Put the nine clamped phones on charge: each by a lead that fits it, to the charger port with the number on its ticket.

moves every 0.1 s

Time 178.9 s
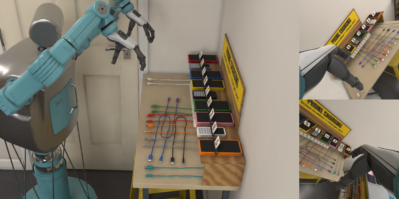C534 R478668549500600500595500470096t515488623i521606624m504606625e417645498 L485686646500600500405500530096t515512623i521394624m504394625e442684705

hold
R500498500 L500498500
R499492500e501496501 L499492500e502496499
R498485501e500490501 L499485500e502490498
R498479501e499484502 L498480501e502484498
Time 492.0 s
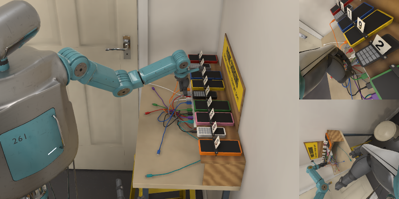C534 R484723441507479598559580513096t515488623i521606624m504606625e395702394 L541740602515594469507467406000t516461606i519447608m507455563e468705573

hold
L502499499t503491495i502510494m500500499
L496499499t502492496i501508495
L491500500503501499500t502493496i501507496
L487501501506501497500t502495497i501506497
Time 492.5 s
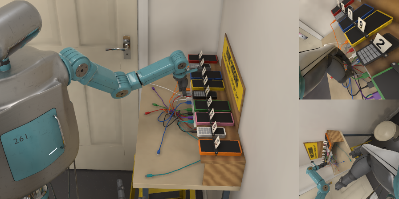C534 R485723441507480598558580513096t515488623i521606624m504606625e395702394 L539740602516594471505470405000t517461606i519448608m507455563e465707573

L486501501509502495500t502496498i501505498
L489500501512502493500i501504498
L492501501514502493500t501497499i500503499m500501502
L493501500514502493500m500501503
L493501500512503493500m500501504
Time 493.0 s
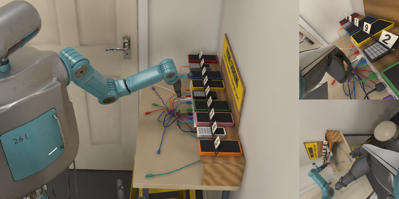C534 R485723441507479598558580513096t515488623i521606624m504606625e395702394 L534740603527596493499492400000t517462607i519448609m507456565e452714572

L493501500510502494500i501503498e479506502
L496501500506501497500e487503502
hold
hold
hold
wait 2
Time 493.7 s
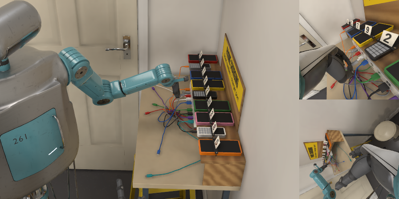C534 R485723441507480598558580513096t515488623i521606624m504606625e395702394 L532741604531595499498500400000t517462607i519447609m507456567e447716572

hold
L502499501495500502500m500500501
L504499502489500505500
L505499502486501507500
L505499501485501508500
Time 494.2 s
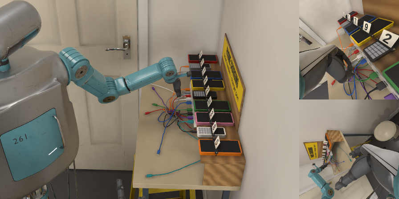C534 R485723441507480598558580513096t515488623i521606624m504606625e395702394 L534741604523596484498484401000t517462607i519447609m507456568e452714573

L505498501484501508500
L506498501485501507500
L506499500491500505500
L507499500
hold
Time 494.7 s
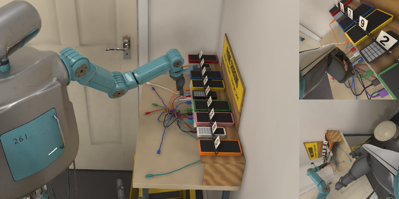C534 R485723441507480598558580513096t515488623i521606624m504606625e395702394 L537740603515593467499467406000t517462607i519447609m507456568e462708574

hold
hold
L501500499500500502500
L503499498500499505500
L505499498
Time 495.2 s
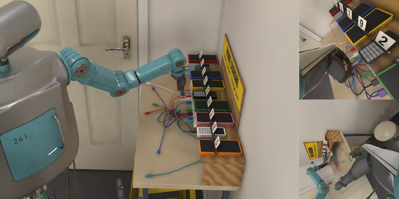C534 R485723441507479598558580513096t515488623i521606624m504606625e395702394 L537739603512594467501467406000t517462607i519447609m507456568e464706574

L505499499
L503500500
hold
hold
hold
hold
